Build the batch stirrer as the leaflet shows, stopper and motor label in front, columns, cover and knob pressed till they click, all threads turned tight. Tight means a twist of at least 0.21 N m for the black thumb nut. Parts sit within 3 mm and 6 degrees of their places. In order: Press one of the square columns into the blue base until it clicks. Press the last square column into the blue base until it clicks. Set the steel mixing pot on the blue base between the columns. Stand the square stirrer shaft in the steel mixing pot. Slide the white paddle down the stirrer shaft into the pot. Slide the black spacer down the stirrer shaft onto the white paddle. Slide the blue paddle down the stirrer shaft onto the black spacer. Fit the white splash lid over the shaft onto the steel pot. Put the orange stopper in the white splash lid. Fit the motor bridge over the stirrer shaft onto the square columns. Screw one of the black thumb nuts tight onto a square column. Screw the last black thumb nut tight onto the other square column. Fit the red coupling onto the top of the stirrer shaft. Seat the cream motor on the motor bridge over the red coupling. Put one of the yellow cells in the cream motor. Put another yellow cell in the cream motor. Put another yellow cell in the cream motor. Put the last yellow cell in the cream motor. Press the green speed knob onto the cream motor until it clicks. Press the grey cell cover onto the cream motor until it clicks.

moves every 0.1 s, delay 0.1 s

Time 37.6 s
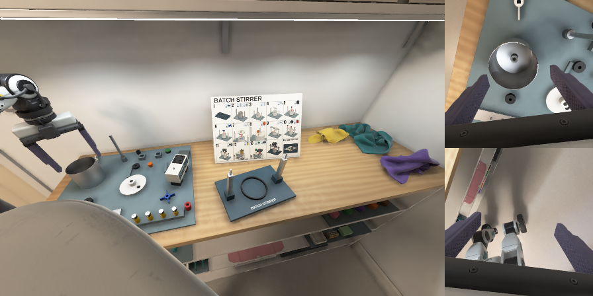C540 R597557250500600500553500415128e622517184 L366596344501600499575499567106e369536270 E533540

hold
hold
hold
L500511501
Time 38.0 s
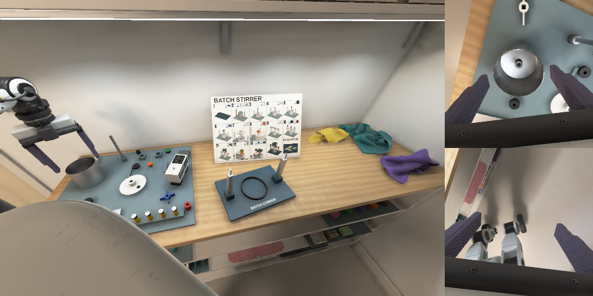C540 R597557250500600500553500415128e622517184 L363597345500600500575500566106e369536270 E533540

L500522500
L501525500
L501523500501500500500
L500514500
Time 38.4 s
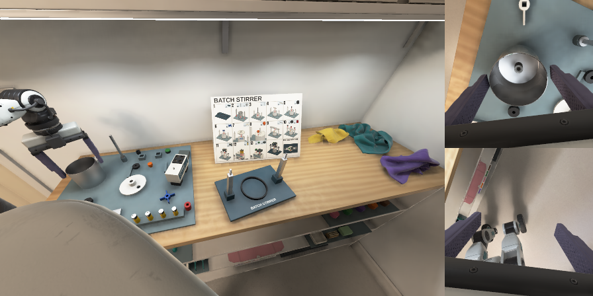C540 R597557250500600500553500415128e622517184 L364606345500600500575500566106e369536270 E533540

hold
hold
L500500500
L500500500500500501460
L500500500500500501460
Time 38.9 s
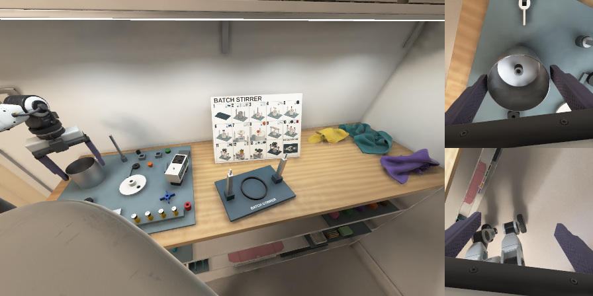C540 R597557250500600500553500415128e622517184 L364608345500600501575500566106e369536270 E533540

L501500500500500500460
hold
L500500500500500500460
L500500500500500500490
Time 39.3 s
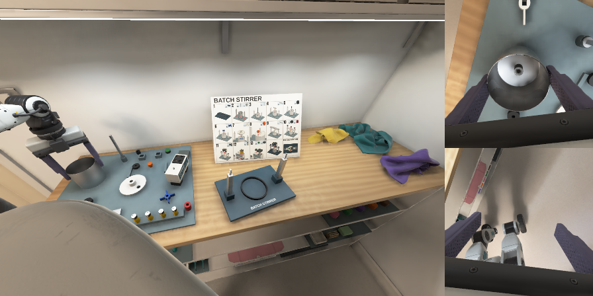C540 R597557250500600500553500415128e622517184 L364608345499600500575500566091e369536270 E533540

L501498500500500500490
L503490501500500500490e500502500
L508481501e500501500
L523475501e500500501
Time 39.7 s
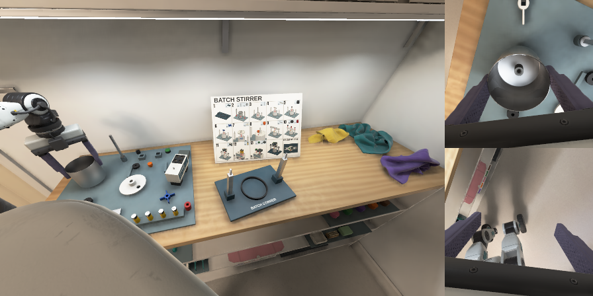C540 R597557250500600500553500415128e622517184 L365606345500600500575500566091e369536270 E533540

L539472502e501500505
L553473503500501500500
L560476503500503499500
L562480502500509499500
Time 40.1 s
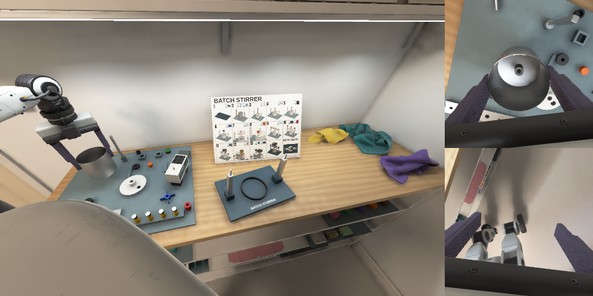C540 R597558250500600500553500415128e622517184 L384595346499600501576500565091e369536272 E533540

L563481503500515499500
L565482503499520499500
L565483503499523499500
L564485503500525499500
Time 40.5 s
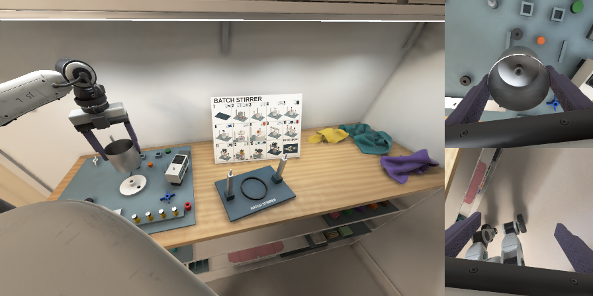C540 R597558250500600500553500415128e622518184 L412587347499600500590500545091e372535283 E533540

L564487502500525499500
L565491502500525499500
L566494502500525500500
L566496501500525500500
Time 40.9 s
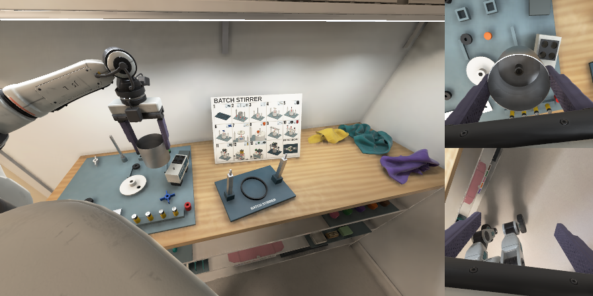C540 R597558250500600500553500415128e622517184 L440582349500600500600500507091e382534300 E533540

Re500500499 L566499500500525499500e538495537
L565502499500525499500
L565504499501525499500
L565508497500525499500
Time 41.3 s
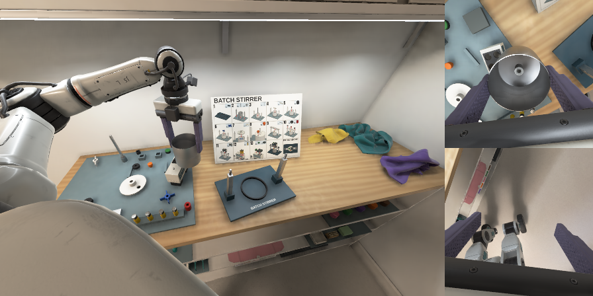C540 R597557250500600500553500415128e622517184 L470582348500600500595500468091e400532318 E533540

L565510495500525499500
L563513494501524499500
L562515492501524499500e553502515
L561518489500522499500e552501510
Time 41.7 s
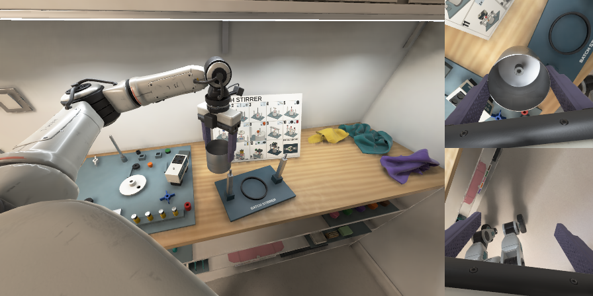C540 R597558250500600500553500415128e622517184 L498588346500600500576500435091e423534330 E533540

L559521485500518499500e552506507
L550523482501511499500e545509503
L540523481501506499500
L527520484
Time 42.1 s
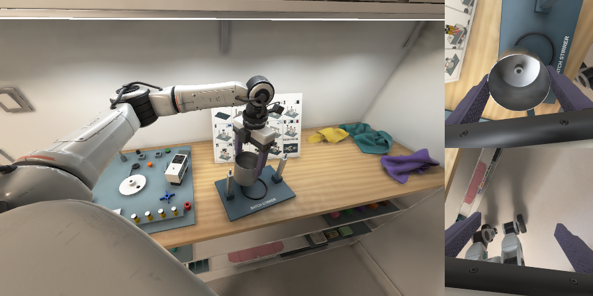C540 R596557250500600500553500415128e621517184 L523597339500600500559500419091e446535333 E533540

L516514488
L507507493
hold
hold
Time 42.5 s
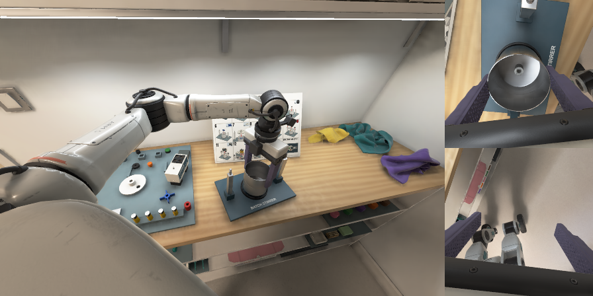C540 R596557250500600500553500415128e622517184 L529603334501600500558500418091e454538332 E533540

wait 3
L499499500
L499500500
L499502500
L500504500
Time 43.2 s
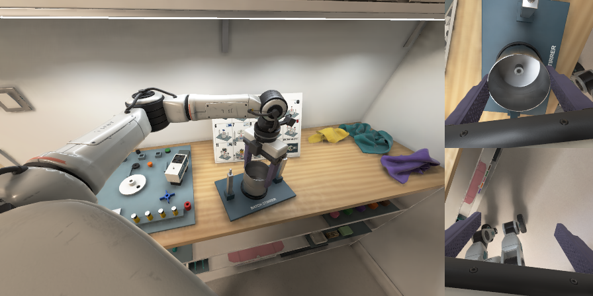C540 R597557250500600500553500415128e622517184 L529603334501600500558500419091e453538332 E533540

L500504500
L500504499
L500505499
L500505500
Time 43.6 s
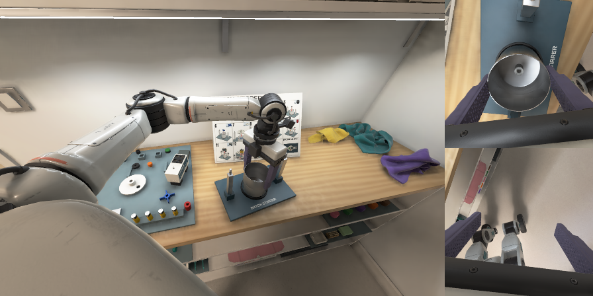C540 R597557250500600500553500415128e622517184 L529605334501600500558500419091e453539332 E533540

L500503500
L500501500
hold
L500501500500500500500
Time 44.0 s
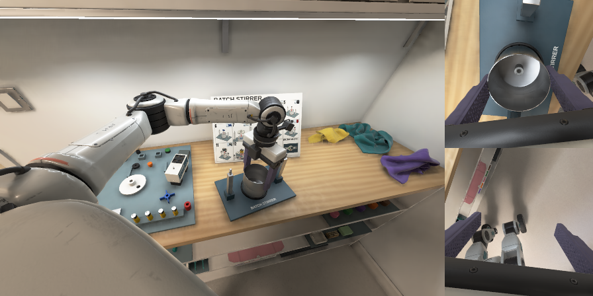C540 R597557250500600500553500415128e622517184 L529607334501600500558500419091e453540332 E533540

hold
L500499500
hold
hold
hold
L500500500500500500515
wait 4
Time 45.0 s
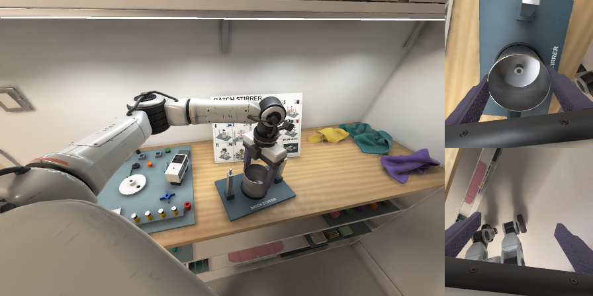C540 R597557250500600500553500415128e622517184 L529607334501600500558500419096e453540332 E533540

hold
L497500498
L489499492
L480498487
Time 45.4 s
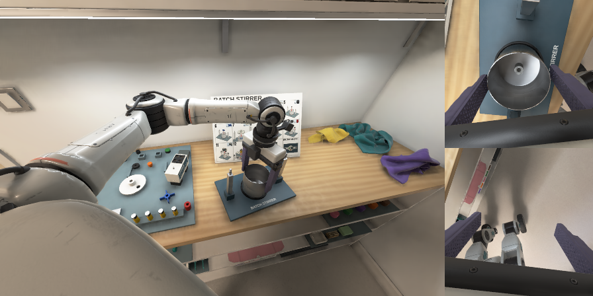C540 R596557250500600500553500415128e622517184 L528607333501600501558500419106e453540332 E533540

L473497483
L465494483
L453490489
L443487496
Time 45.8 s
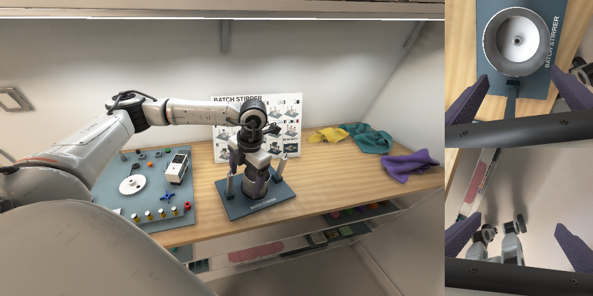C540 R596557250500600500553500415128e621517184 L514604327501600501558500418106e441540332 E533540

L438486502
L437486508500497500500
L438486515500492499500
L438486520501486499500
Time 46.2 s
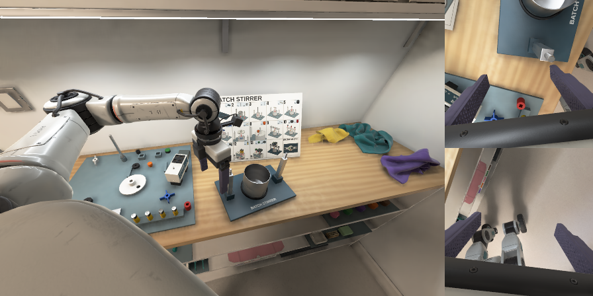C540 R597557250500600500553500415128e622517184 L487598328502600502561500421106e414537326 E533540

L439487523502482498500
L441488525503479498500
L442488527504478498500
L442488528504478498500
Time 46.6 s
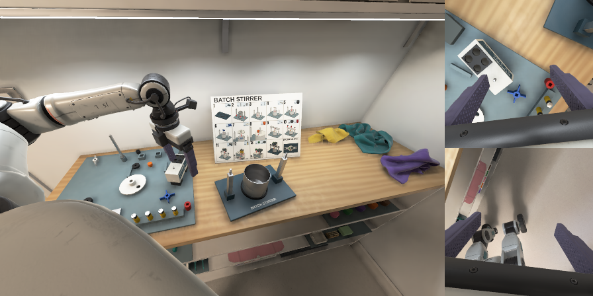C540 R597557250500600500553500415128e622517184 L460593339506600507581499441106e390535309 E533540

L441488528504478499500
L441488528504478499500
L441489528505478499500e484501473
L441489528505477500500e488503478
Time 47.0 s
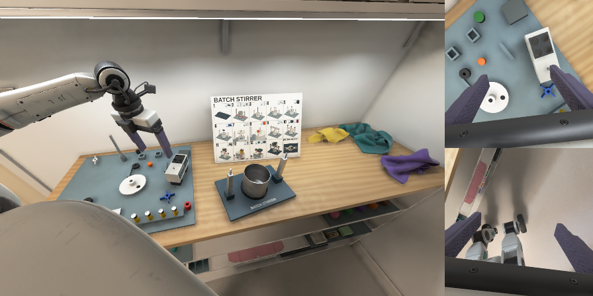C540 R597557250500600500553500415128e622517184 L434587351505599514596499472106e377534293 E533540

L440490528505478500500e491503484
L440490528505479501500
L440492528505480501500
L442493528504482501500
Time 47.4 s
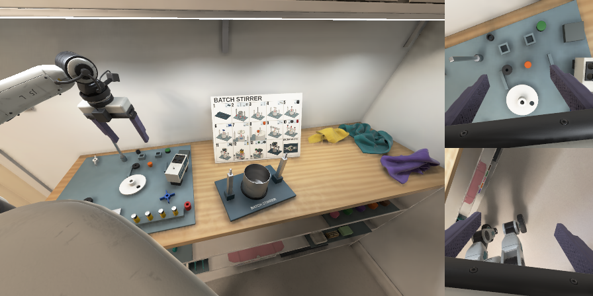C540 R597557250500600500553500415128e622517184 L407583363500598522600499505106e373535285 E533540

L447495526503488501500
L456498522502495501500
L468500517
L480501511
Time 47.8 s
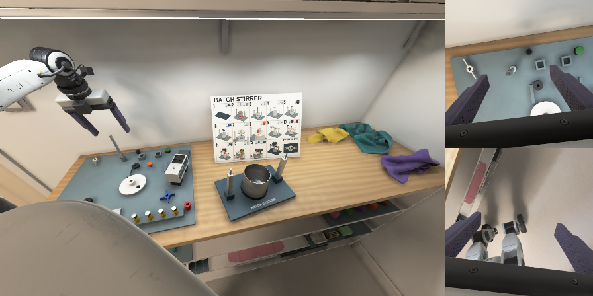C540 R597557250500600500553500415128e622517184 L385581373496597525598499520106e373534285 E533540

L492501506
L499500502
hold
hold
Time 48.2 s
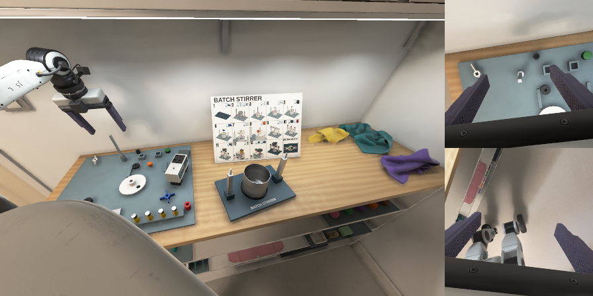C540 R597557250500600500553500415128e622517184 L382581376496597525598499519106e374534286 E533540

L500511500500499501460e498503498
L500523500500498501460e498504496
L500533501500498500460
L499539500
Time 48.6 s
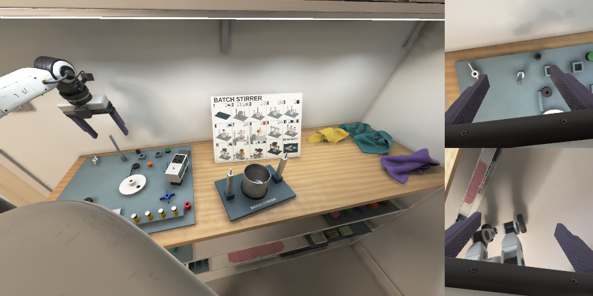C540 R597557250500600500553500415128e622517184 L382588376494597525598500521098e374534286 E533540

L499535499501499500460
L500526499501499500460
L500514499500499500460
L501504500500500500460
